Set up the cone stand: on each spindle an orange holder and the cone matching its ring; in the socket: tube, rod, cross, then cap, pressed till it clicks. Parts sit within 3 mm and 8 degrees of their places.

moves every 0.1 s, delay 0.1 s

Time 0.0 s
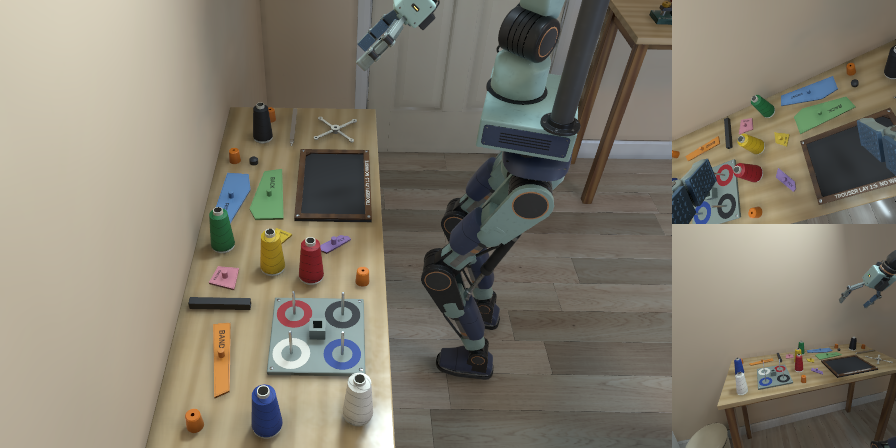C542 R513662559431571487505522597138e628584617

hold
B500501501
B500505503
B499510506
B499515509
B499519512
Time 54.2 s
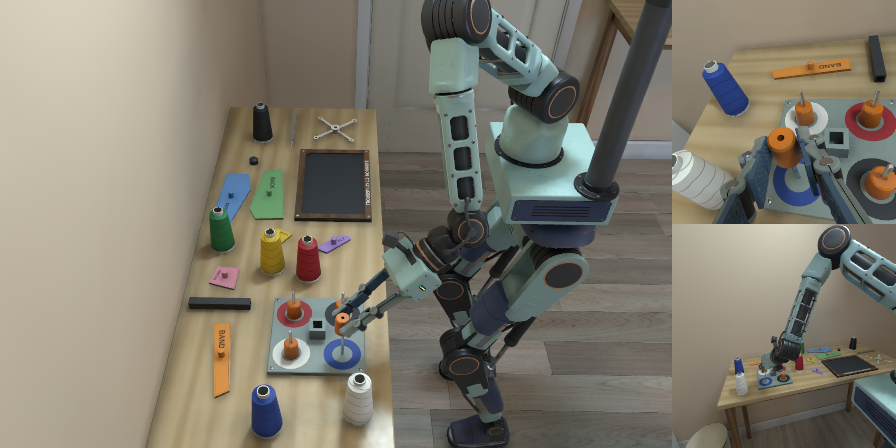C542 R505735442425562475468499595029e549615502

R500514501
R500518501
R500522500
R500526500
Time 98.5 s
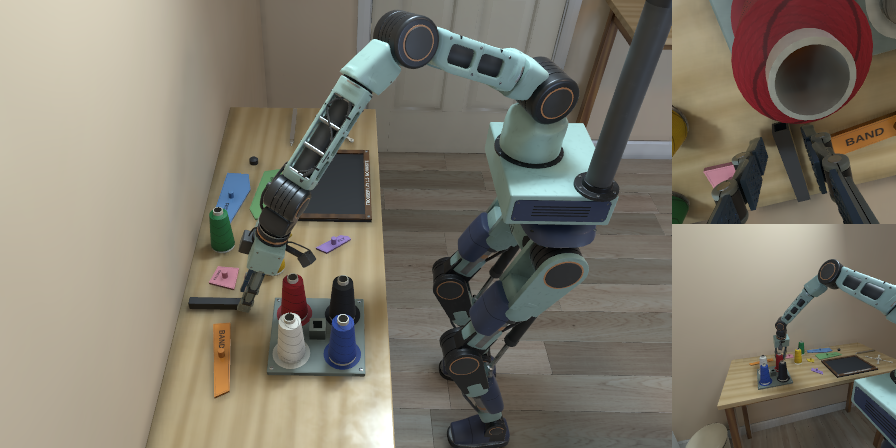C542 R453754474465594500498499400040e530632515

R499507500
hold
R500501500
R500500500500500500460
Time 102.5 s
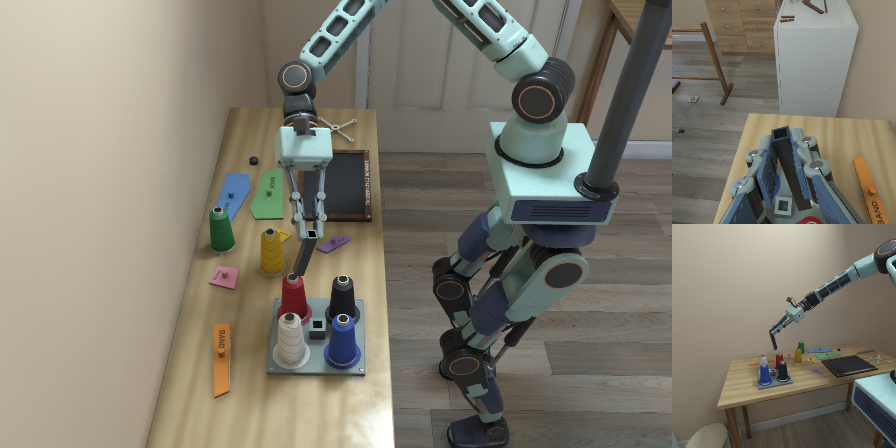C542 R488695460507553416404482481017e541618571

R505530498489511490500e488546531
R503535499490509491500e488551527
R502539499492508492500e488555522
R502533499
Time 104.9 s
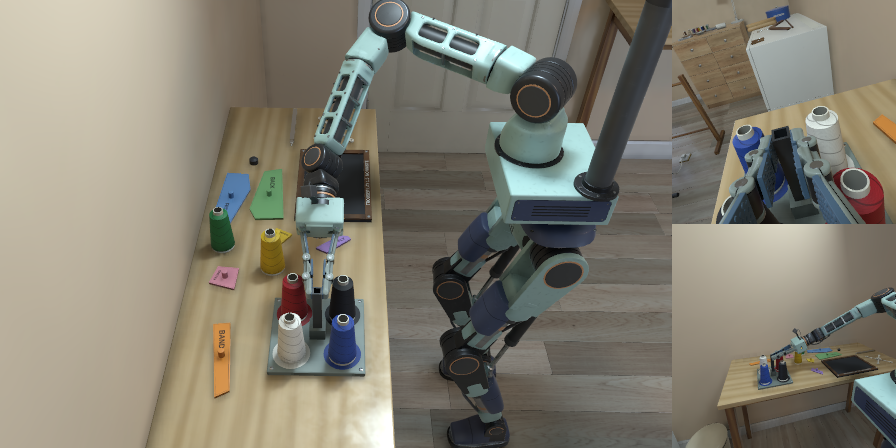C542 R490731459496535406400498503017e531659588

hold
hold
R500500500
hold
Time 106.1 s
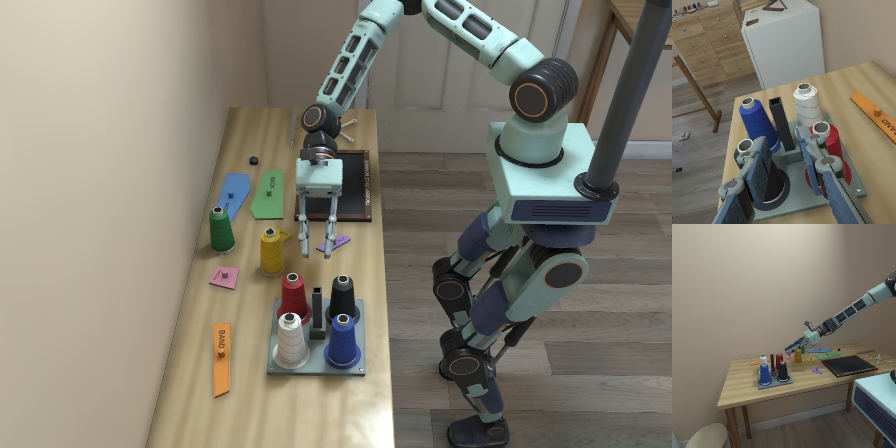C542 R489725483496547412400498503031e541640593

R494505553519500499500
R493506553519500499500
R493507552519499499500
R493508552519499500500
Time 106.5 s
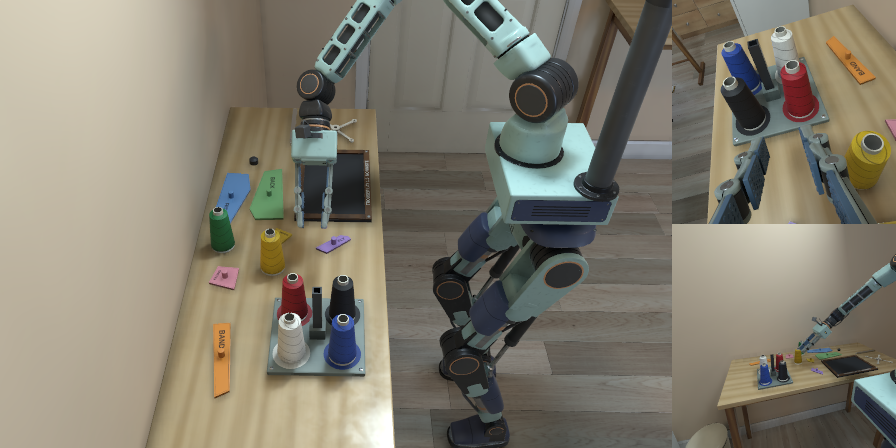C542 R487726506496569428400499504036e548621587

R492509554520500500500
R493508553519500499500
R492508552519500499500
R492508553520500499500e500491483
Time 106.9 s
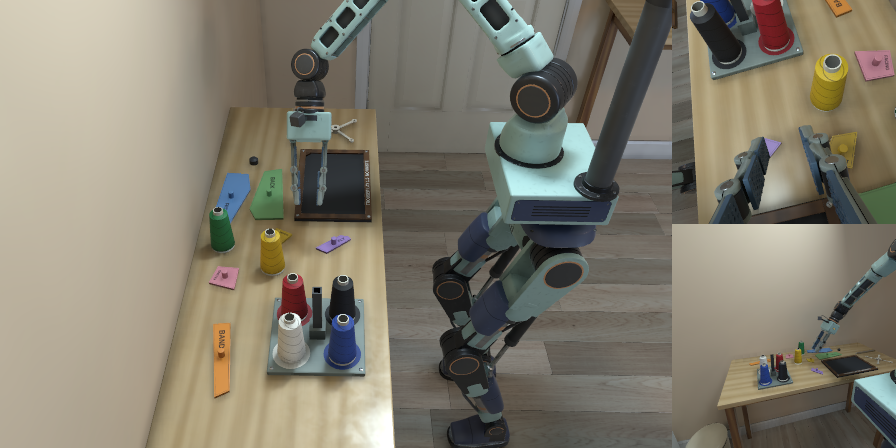C542 R484730530497586449400499503036e551612578

R492508553520500500500e498494485
R493508554519500500500
R493508553519499499500
R493507553519500499500
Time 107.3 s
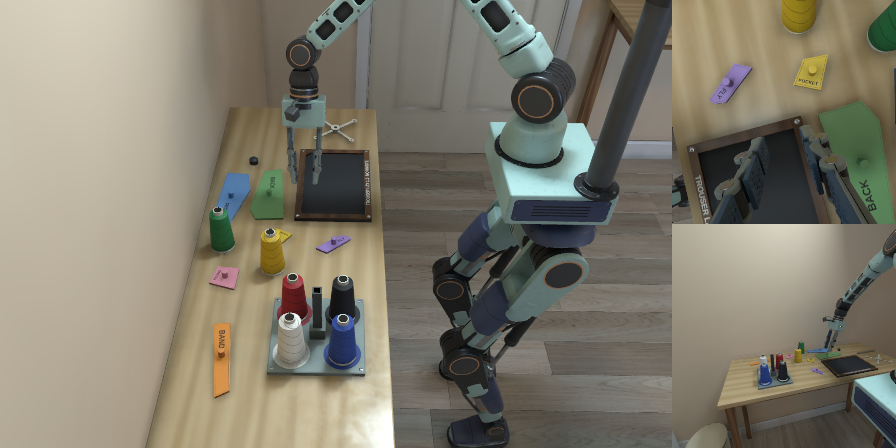C542 R481733553498597475400499503036e550609572

R493507552519500500500
R492507554520500500500
R492508553520500499500
R493508552519500499500
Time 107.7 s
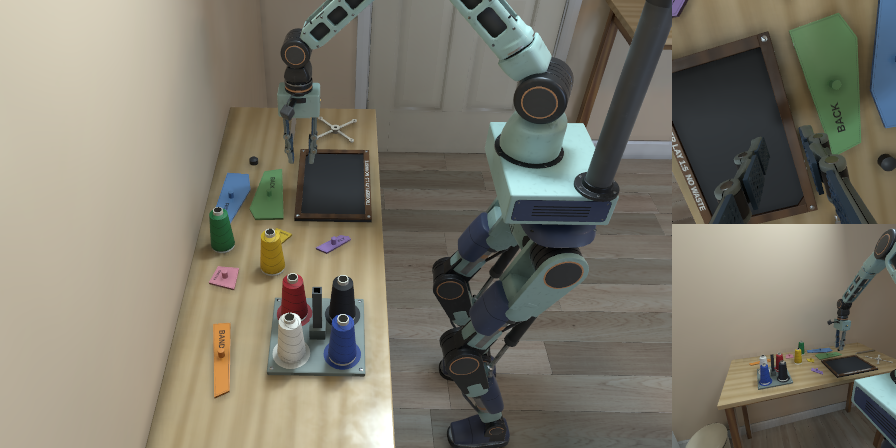C542 R479736576499600502400499503036e547610565

R493507553519499500500e487510488
R493507553520499500500e485513489
R492507553520500500500
R492507552519500500500
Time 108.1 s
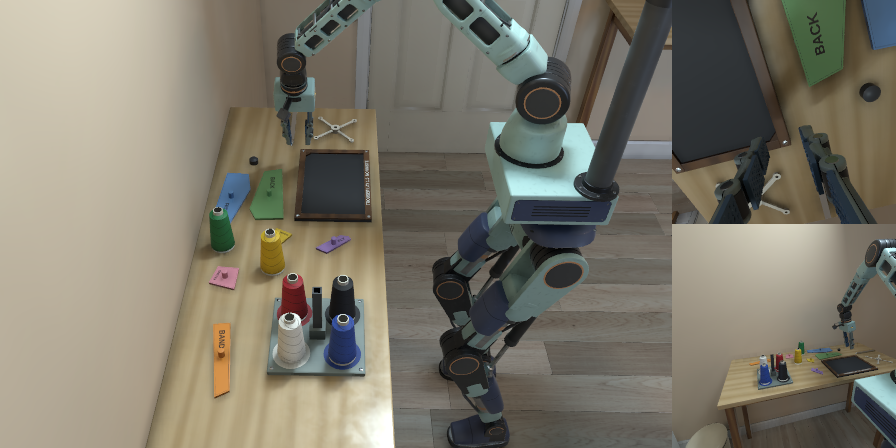C542 R476739602501594533400500502036e539616560

R492507553519500500500
R492507553517500500500
R493507551514499500500
R493506547510499500500
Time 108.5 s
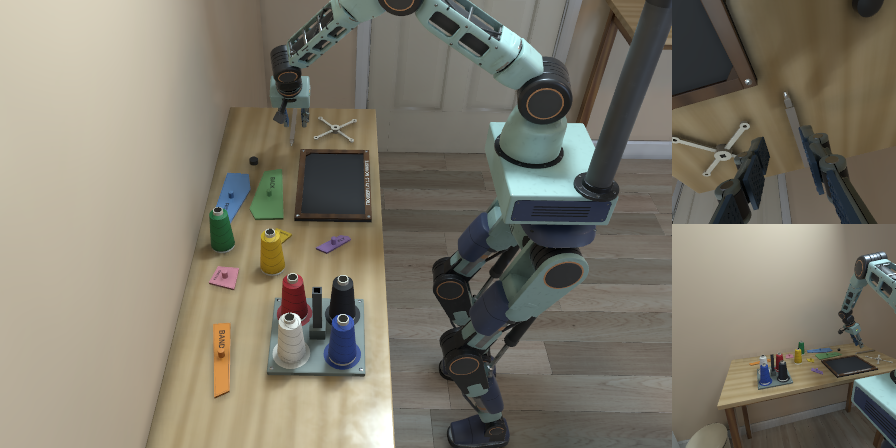C542 R473741625502584554400500503036e531626557

R494506538506499500500
R496505527
R498503516
R499501506
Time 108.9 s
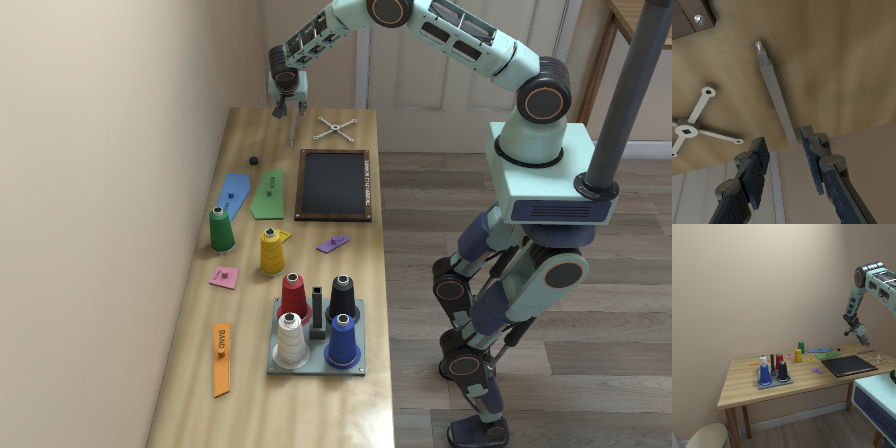C542 R471743638501581558400500502036e529632562

hold
hold
hold
R500510503
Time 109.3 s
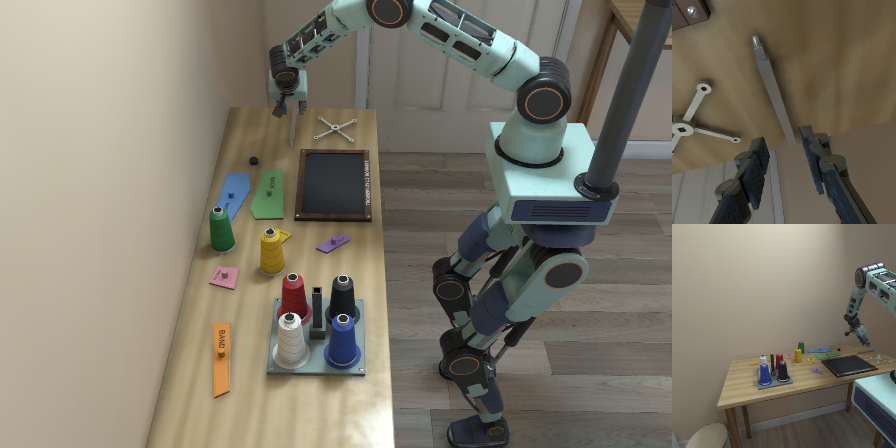C542 R471743638501581559400500502036e529632562

R499520506
R500524508500499500500
R500521507500499501500e496514507
R500516504e497511506
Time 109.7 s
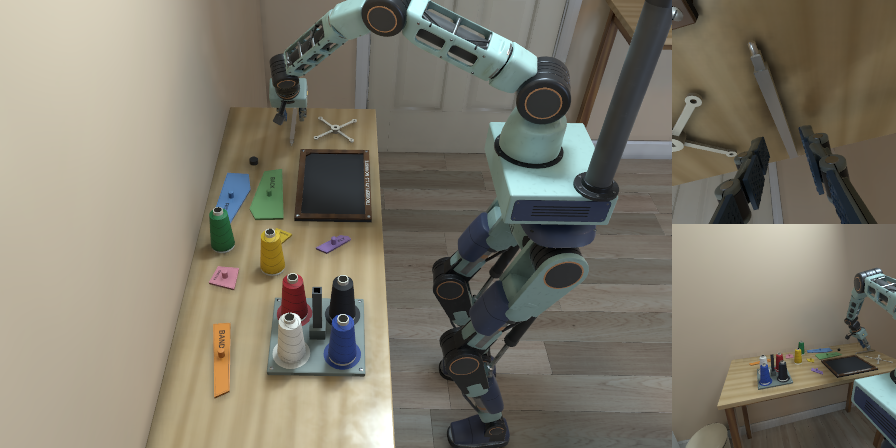C542 R471751641501581559400500501036e527637563

R499512502
R500508502
R501507502
hold
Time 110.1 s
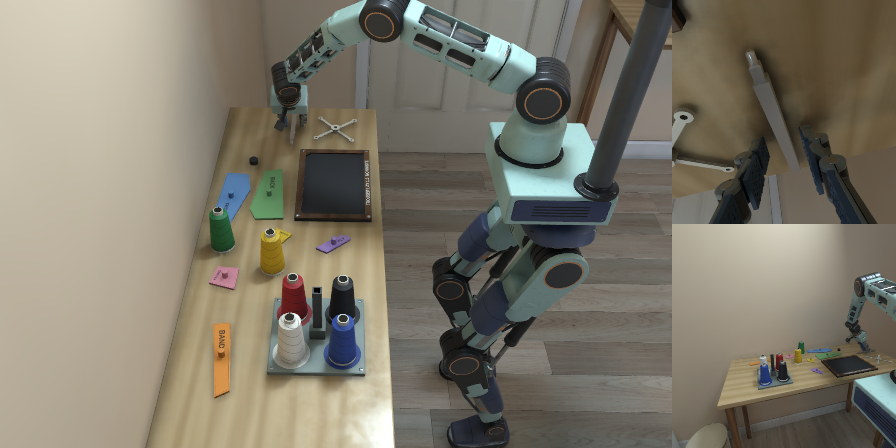C542 R471756642500581559400500501036e526642565

hold
hold
R500500500500500500464
hold
hold
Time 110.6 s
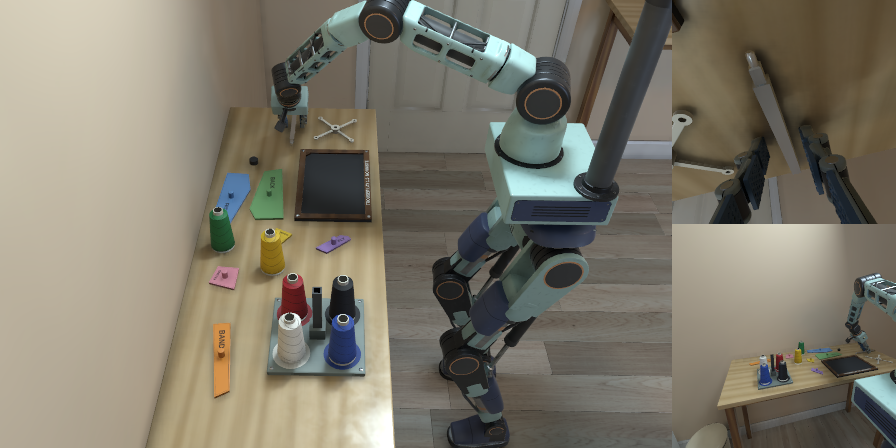C542 R471757642500581559400499501034e526642565

hold
hold
hold
hold
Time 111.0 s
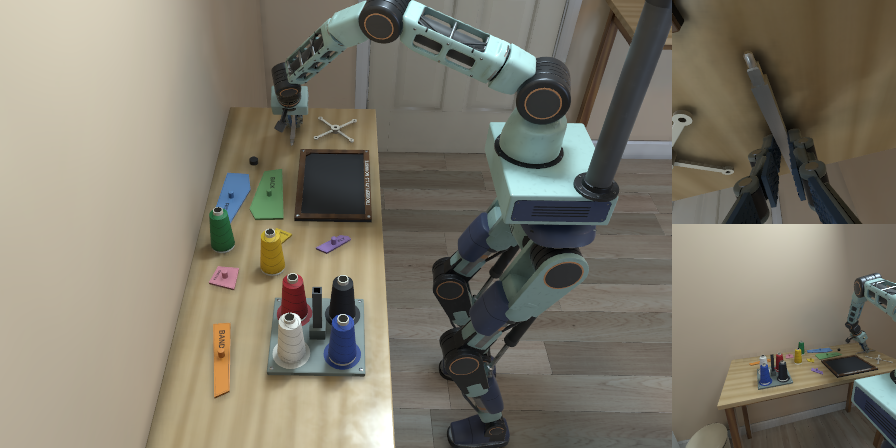C542 R471757642500581559400499501011e526642565

hold
R500492500
R500483497
R501475484499500500500
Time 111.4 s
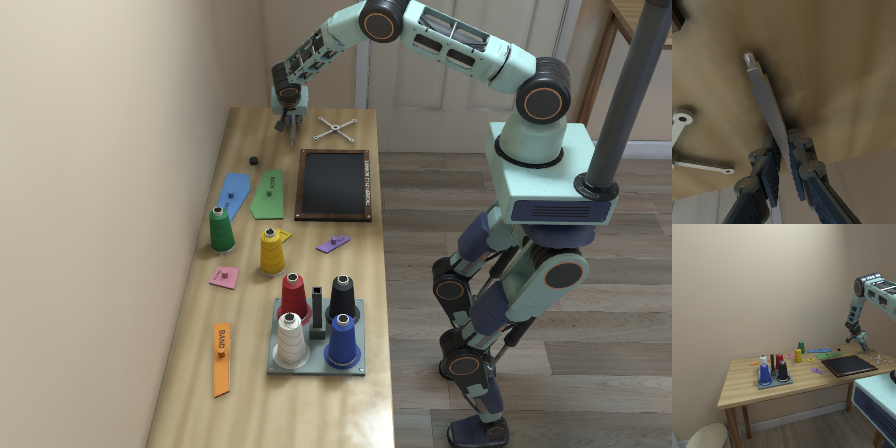C542 R471756642500581559400499501011e526641565

R503473470497500500500
R504474458494500499500
R506478452490501499500
R506482448487501500500
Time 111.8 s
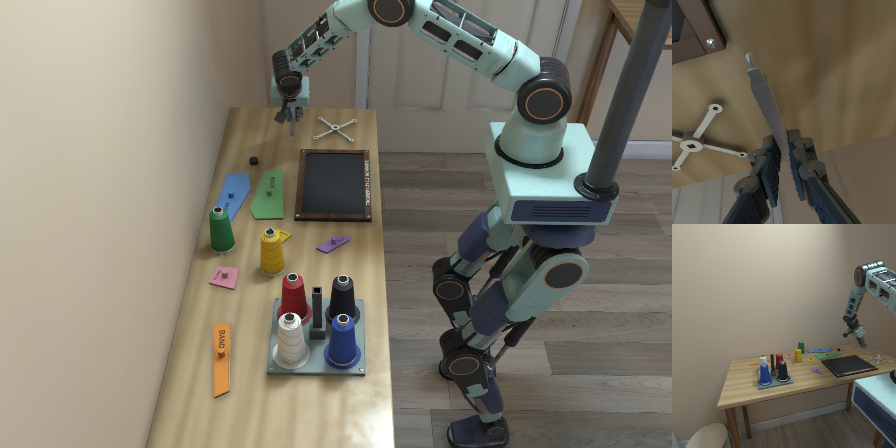C542 R472744631500584555400499501011e530629560

R507484447485500499500e520472505
R506486446485500499500e520476508
R506486446484500500500
R507486446484500500500
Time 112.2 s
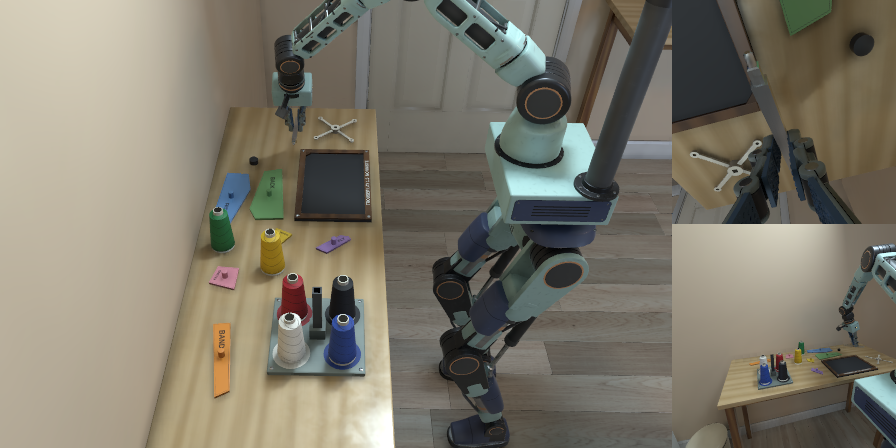C542 R475737605499594535400499501011e541614560

R507486446484501499500
R506486446484501499500
R505486446484500499500
R506485446484500500500
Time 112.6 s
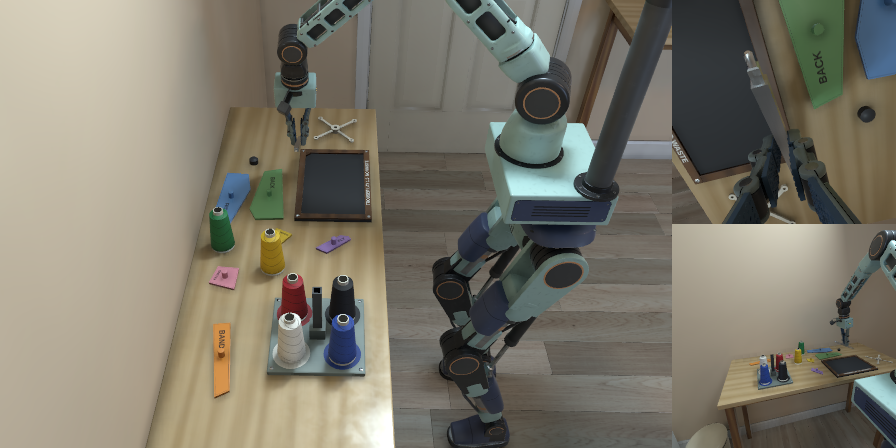C542 R477731584499599516400499502011e546609560

R506485447484500500500
R506485445484500500500
R506486446484500499500e510494507
R506485446484500500500e509495507
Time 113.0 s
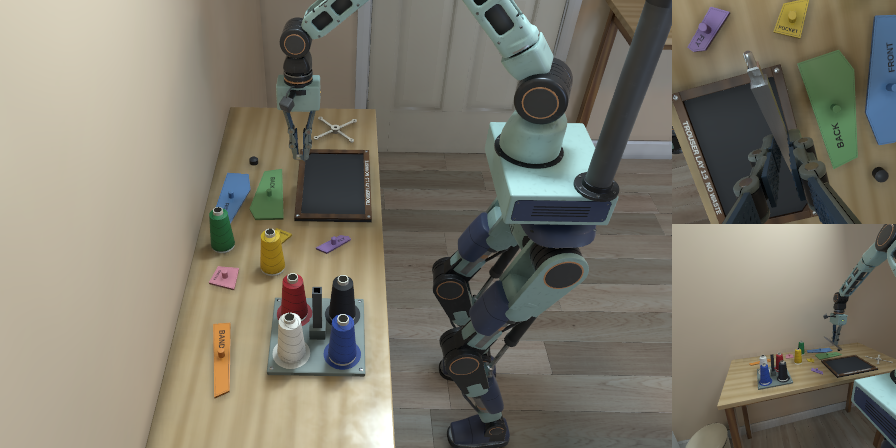C542 R480725561499600493400499501011e552604561

R506485446484501500500e508495506
R506485446484501500500
R506485447484500499500
R506484447484500500500
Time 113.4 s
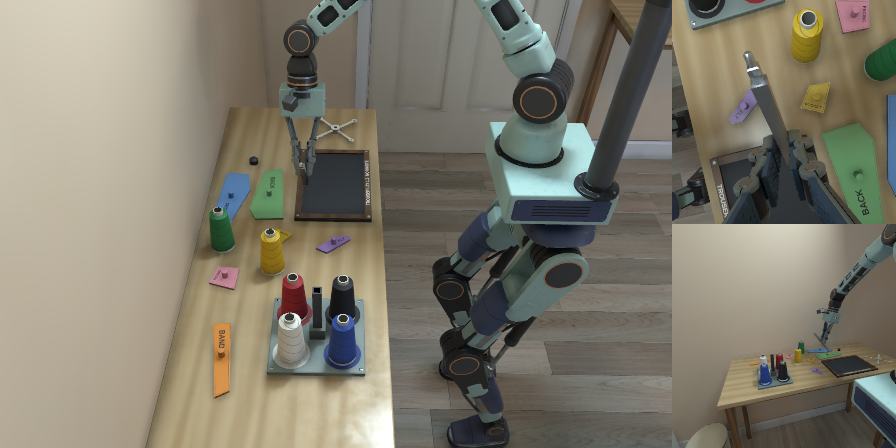C542 R482718537498596471400499502011e555601563

R506484446484500500500
R506485446485500500500
R506485447485500500500
R506485447484500500500e497505509
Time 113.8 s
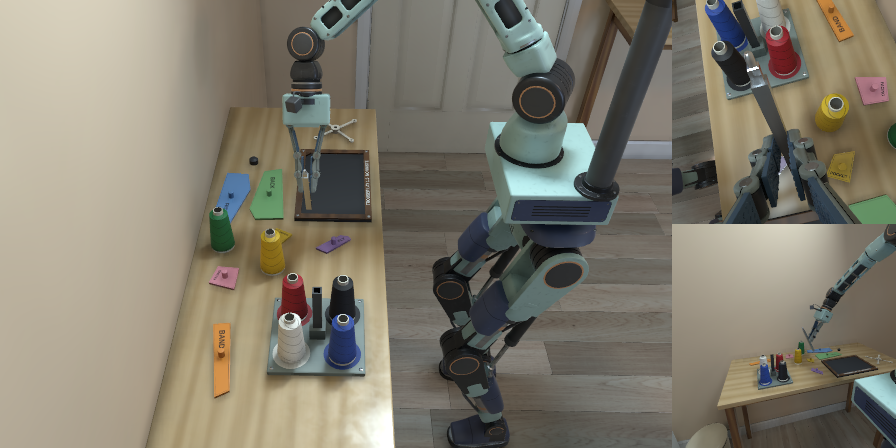C542 R485712514499587450400500502011e556601563

R506484447484500500500e495508511
R505484448484500500500
R506484447484500500500
R506485448486501500500
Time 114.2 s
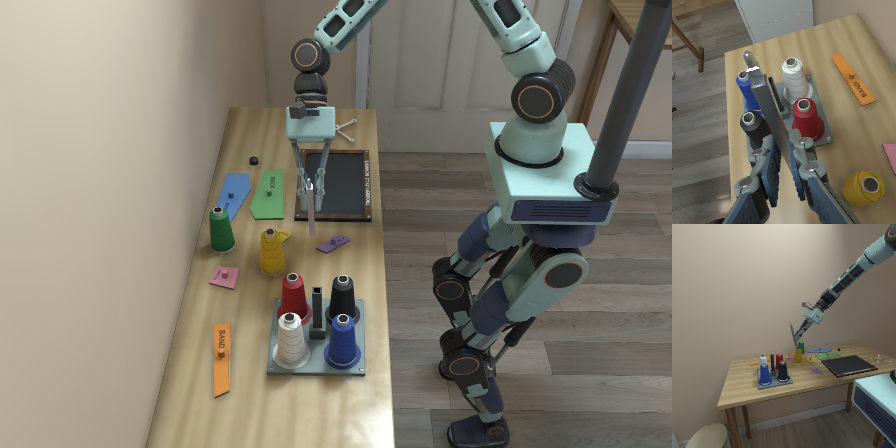C542 R487705491499573432400500502011e554603566

R506486448488501500500
R505490450491500501500
R505496455495500500500
R504505469497500500500
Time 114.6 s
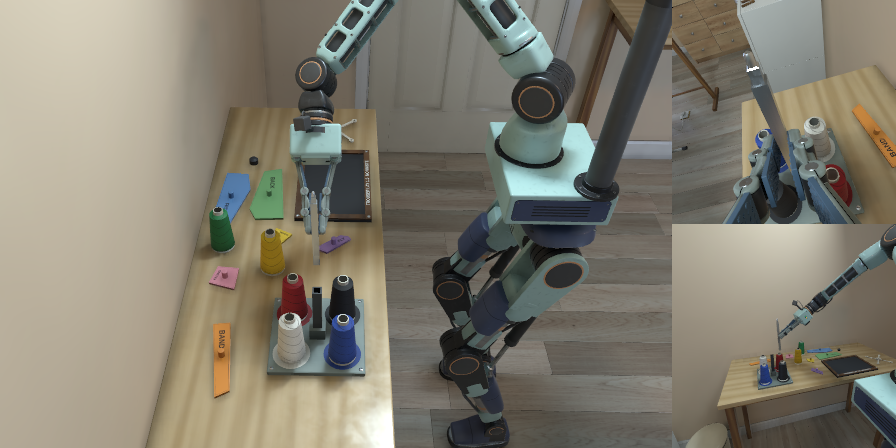C542 R490699466498560420400500502011e548608564

R502510483
R500508495
hold
hold
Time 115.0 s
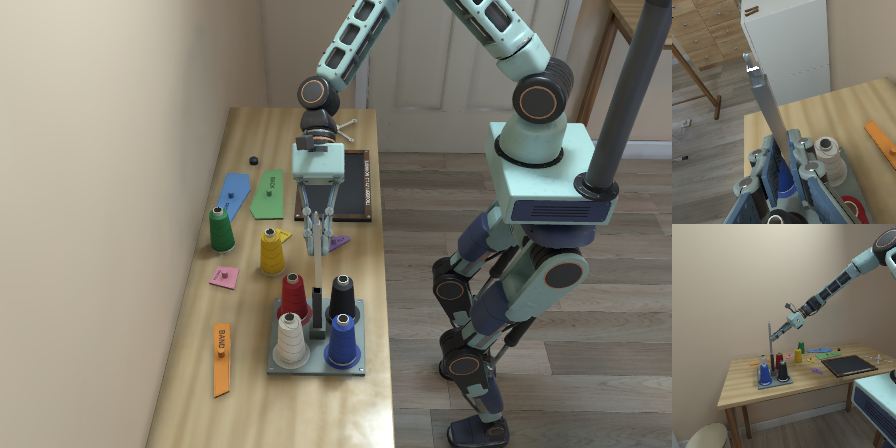C542 R491702459498558419400500502011e545611564

R500500500
hold
R499503500500500501500
R499506501500501502500
R499507501
